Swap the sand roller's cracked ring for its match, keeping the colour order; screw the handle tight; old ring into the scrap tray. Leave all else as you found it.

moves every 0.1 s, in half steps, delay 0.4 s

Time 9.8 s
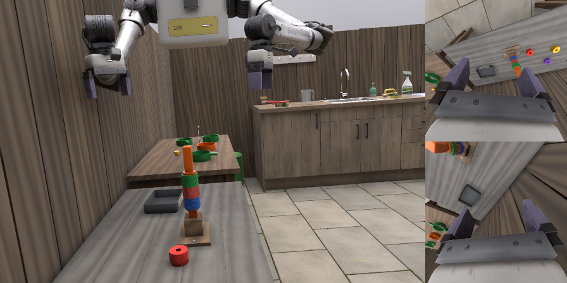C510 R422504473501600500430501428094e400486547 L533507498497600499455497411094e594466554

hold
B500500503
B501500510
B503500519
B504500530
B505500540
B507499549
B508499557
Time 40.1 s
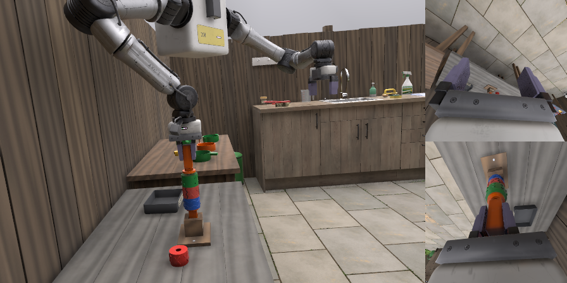C510 R473555479500600500401500487025e423448456 L609519580499600496551497414094e594478662

R500500500500388500500
R500500500500390500500
R499500501500390500500
R500500500500396500520
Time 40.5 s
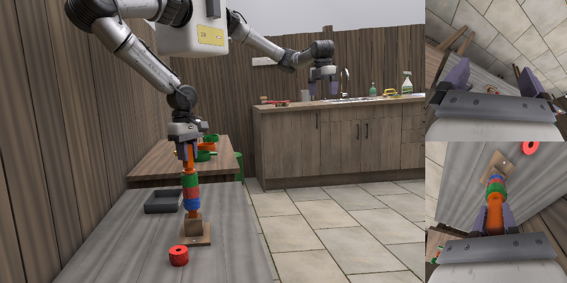C510 R473555479500600500439500421025e424447456 L609519580499600497551497414094e594478662

R500500500500432500500
R500500500500472500500
hold
hold
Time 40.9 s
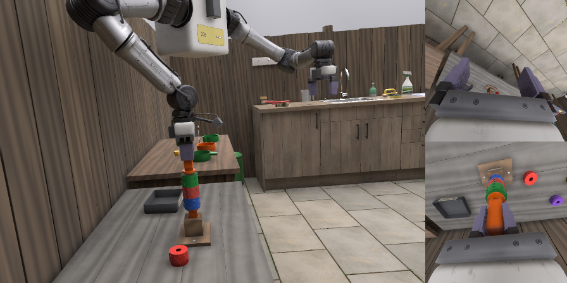C510 R473555479500600500503500400025e425446455 L609519580499600497551498414094e594478662

hold
R500500500500508500500
R500500500500544500500
R500500500500584500500
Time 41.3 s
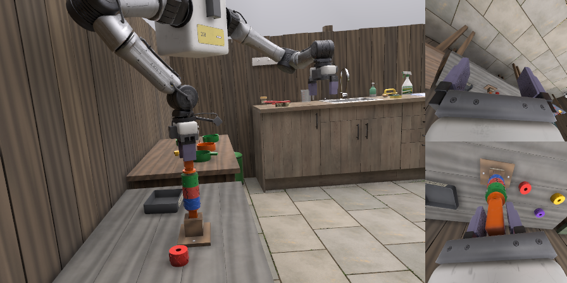C510 R473555479500600500533500406038e425446455 L609519580499600497551497414094e594478662

R500500500500606500500
R500500500500610500500
R500500500500612500500
R500500500500612500500
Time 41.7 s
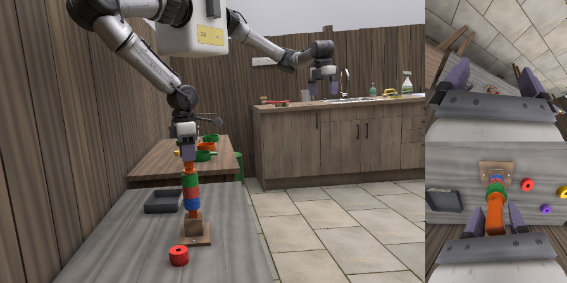C510 R473555479500600500513500401045e425446455 L609519580499600496551497414094e594478662

R500500500500610500500e497500500
R500500500500610500500
R500498500500610500500
R499500501500612500500
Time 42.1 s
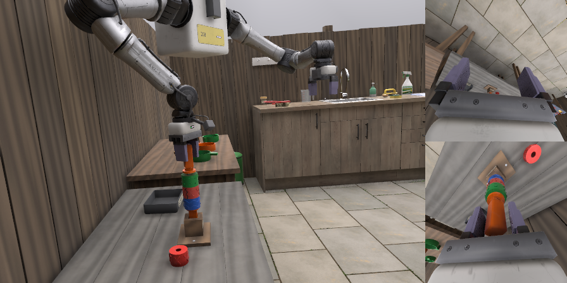C510 R473555479500600500440500420045e424447456 L609519580499600497551497414094e594478662

R500500500500612500500
R501500499500610500500
R499500499500610500500
R499500499500612500500
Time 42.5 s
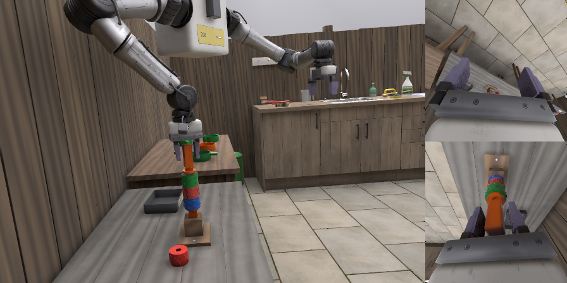C510 R473554479500600500401500486045e423447456 L609519580499600496551497414094e594478662

R500500500500612500500
R501500501500612500500e503502500
R501500501500610500500
R500500500501610499500
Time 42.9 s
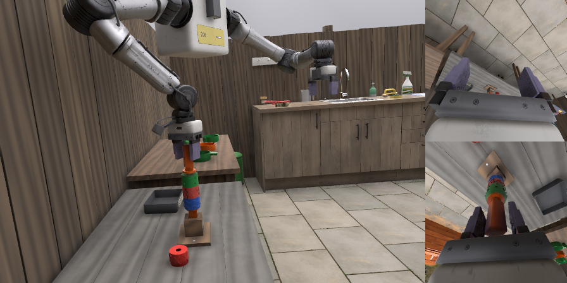C510 R472555479500600500420500560045e422448457 L609519580499600496551497414094e594478662

R497500500501612499500
R499500499500612500500
R501500499501610501500
R501500501501610501500
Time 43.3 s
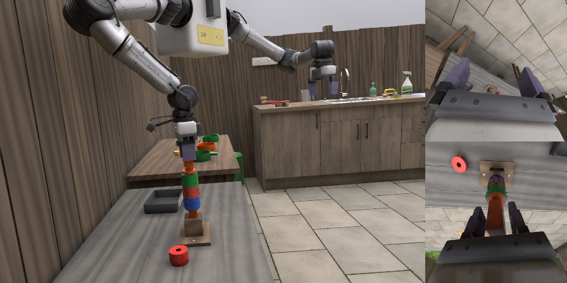C510 R473554479500600499476501597045e422448457 L609519580499600497551497414094e594478662

R500500500500610500500
R500500500500604500500
R500500500500568500500
hold
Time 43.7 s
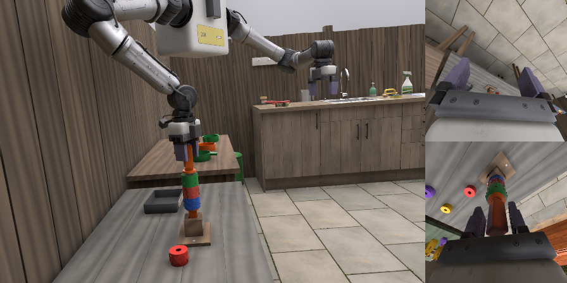C510 R473555479500600500560500580045e420449458 L609519580499600497551497414094e594478662

R500500500500504500500
R500500500500500500460
R500500500500500500460
R500500500500500500460
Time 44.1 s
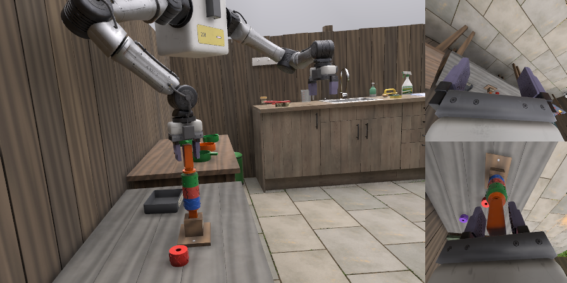C510 R472555479500600500594500534045e420449458 L609519580499600497551497414094e594478662

hold
R500500500500500500460
hold
hold
hold
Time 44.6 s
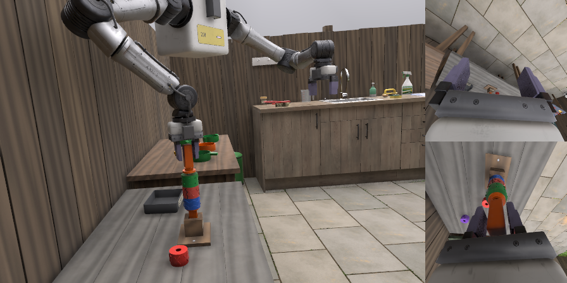C510 R472555479500600500595500532035e420450458 L609519580499600497551497414094e594478662

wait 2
R500500500500456500500
R500500500500412500500e507494496
R500500500500390500500
R500500500500390500500
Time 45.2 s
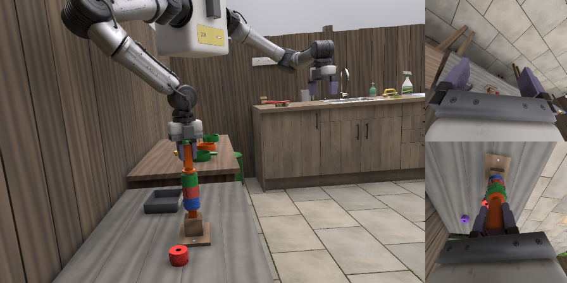C510 R472555479500600500595500532025e420450458 L609519580499600497551497414094e594478662

R500500500500388500500
R500500500500388500500
R500500500500390500500
R500500500500390500500
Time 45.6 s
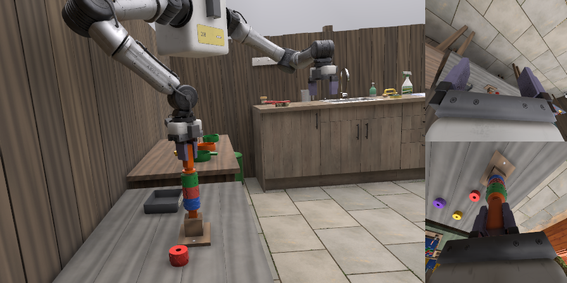C510 R473554479500600500561500579025e421449458 L609519580499600496551497414094e594478662

R500500500500388500500
R500500500500388500500
R499500501500388500500
R499500501500390500500e507494496
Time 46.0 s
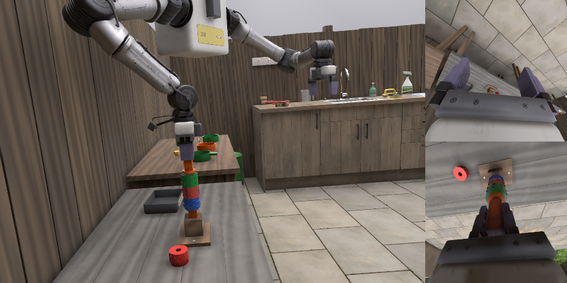C510 R473554479500600500497500600025e421449457 L609519580499600497551498414094e594478662

R500500500500390500500
R500500500500388500500
R500500500500388500500
R499500501500388500500
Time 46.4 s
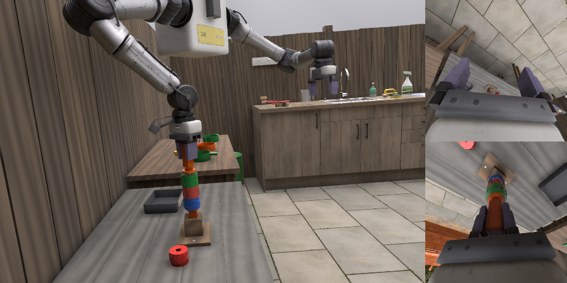C510 R473554479500600499427500568025e422448457 L609519580499600496551497414094e594478662

R500500500500388500500
R500500500501388501500
R500500500501390501500
R499500501500390500500
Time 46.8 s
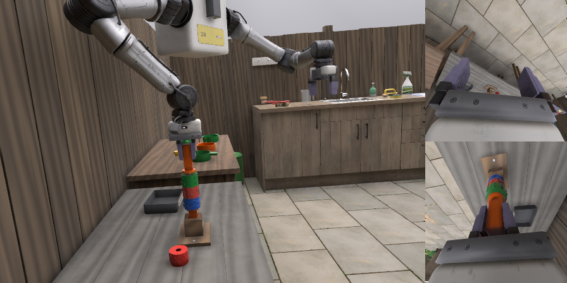C510 R473554479500600500401500487025e423447456 L609519580499600497551497414094e594478662

R499500501500388500500e508492494
R499500501500388500500
R500500500499388501500
R499500499500396500520
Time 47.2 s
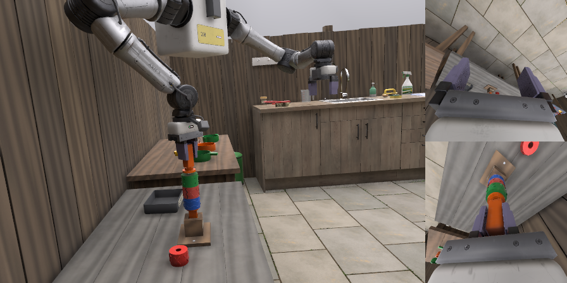C510 R473554479500600500432500427025e423447456 L609519580499600497551497414094e594478662

R499500499500432500500
hold
hold
hold
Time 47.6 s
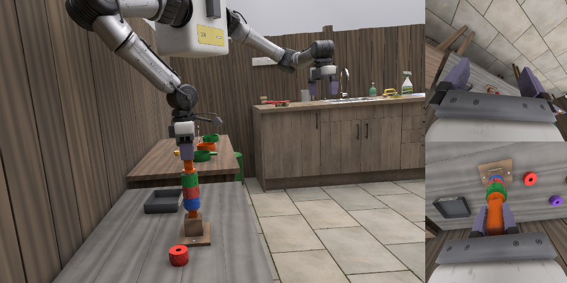C510 R473554479500600500513500401025e425446455 L609519580499600497551497414094e594478662

hold
R500500500500508500500
R500500500500544500500
R500500500501582501500
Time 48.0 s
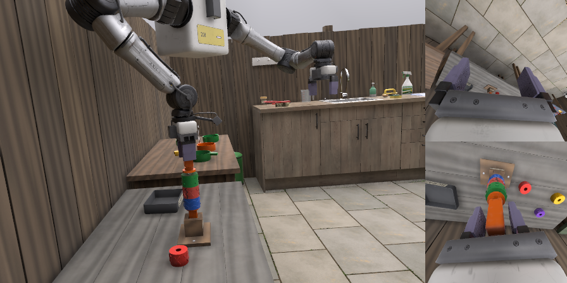C510 R472554479500600500533500405045e425446455 L609519580499600497551497414094e594478662

R500500500501606501500
R500500500500610500500
R500500500499612501500
R500500500500612500500
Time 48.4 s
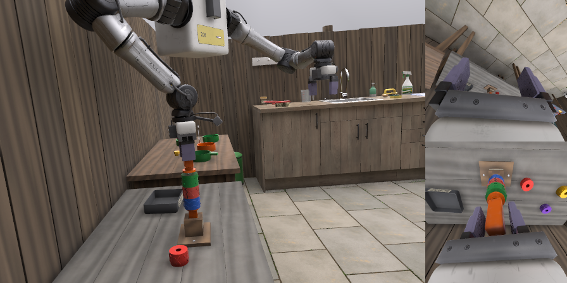C510 R473554479501600500513500401045e425446455 L609519580499600497551497414094e594478662

R500500500500612500500
R500500500500610500500
R500500500500610500500
R500500500500610500500e500500500
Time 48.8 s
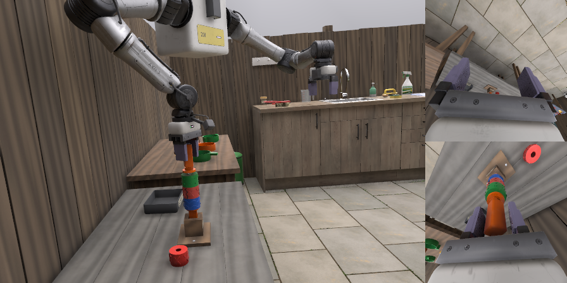C510 R473554479500600500440500420045e424447456 L609519580499600497551498414094e594478662

R500500500500612500500
R500500500500612500500
R499500501501610501500
R500500500500610500500
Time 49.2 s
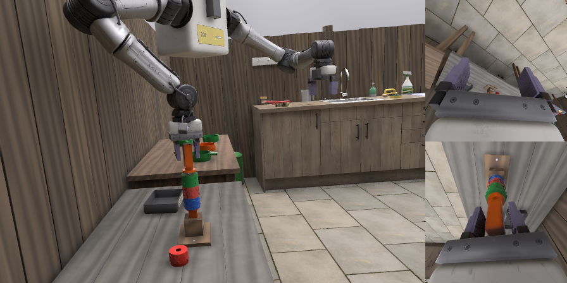C510 R473554479500600500401500485045e422447456 L609519580499600497551497414094e594478662

R500500500500612500500
R500500500500612500500
R500500500500612500500
R500500500500610500500
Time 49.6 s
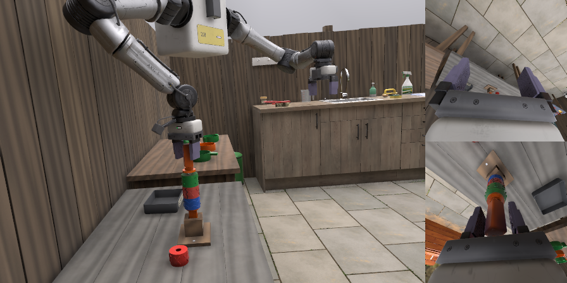C510 R472554479500600500420500560045e422448457 L609519580499600497551498414094e594478662

R500500500500610500500
R500500500500610500500e501498499
R500500500500612500500
R501500499500612500500
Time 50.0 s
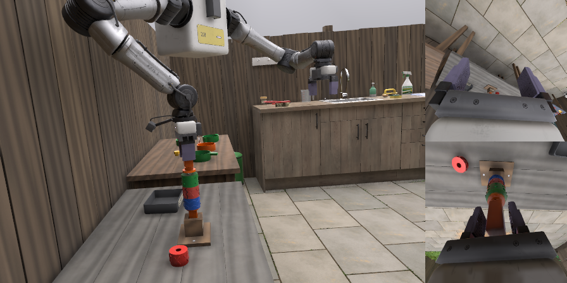C510 R472554479500600500477500597045e421448457 L609519580499600497551497414094e594478662

R499500501500612500500
R500500500500604500500
R500500500500566500500
R500500500500526500500
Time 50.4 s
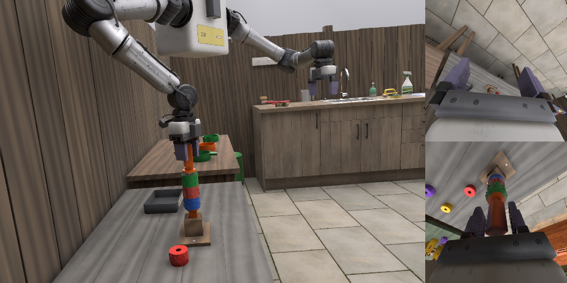C510 R473554479500600499552501586045e421448457 L609519580499600497551497414094e594478662

R500500500
R500500500501500499460
R500500500500500500460
R499500499500500500460
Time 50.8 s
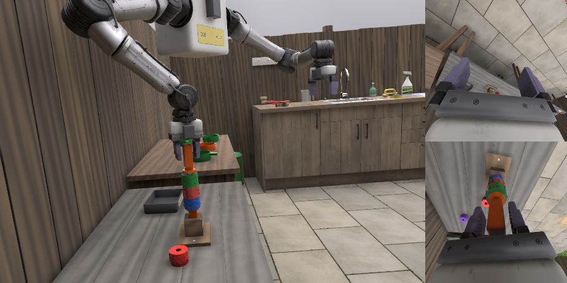C510 R473554479500600500594501534045e420449458 L609519580499600497551497414094e594478662

R500500500500500500460
hold
hold
hold
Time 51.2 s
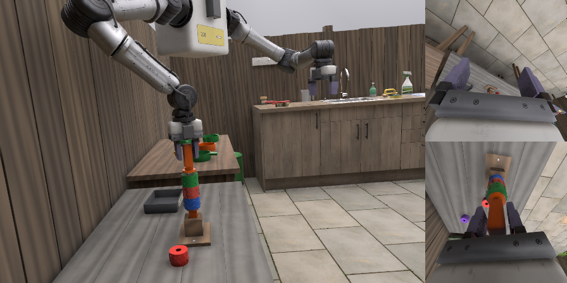C510 R472554479500600500595500532035e420449458 L609519580499600496551497414094e594478662

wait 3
R500500500500456500500
R500500500500412500500
R500500500500392500500
R500500500500392500500
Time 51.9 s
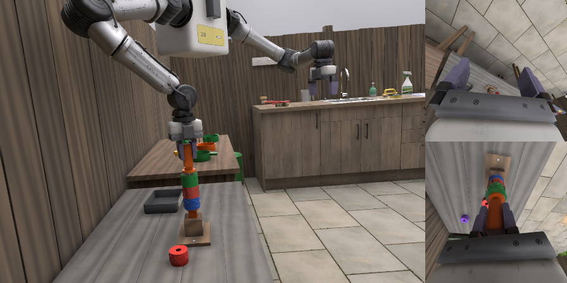C510 R472554479500600500595500532025e420449458 L609519580499600497551497414094e594478662

R500498500500390500500
R500498500500388500500
R500498500500388500500
R500500500500390500500e510496495
